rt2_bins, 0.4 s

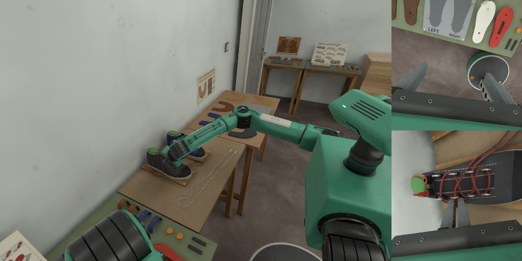R 796 -61 105, 59 -26 -76, -80 -4 -60, 6. L 455 533 367, 0 0 -100, 0 -100 0, 110. Base. Camera 314 599 817, 35 -76 -54, -91 -41 -2

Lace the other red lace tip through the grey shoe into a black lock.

0 123 157 131 151 152 145 254 128 128 128 128 128 128 0 128 128 128
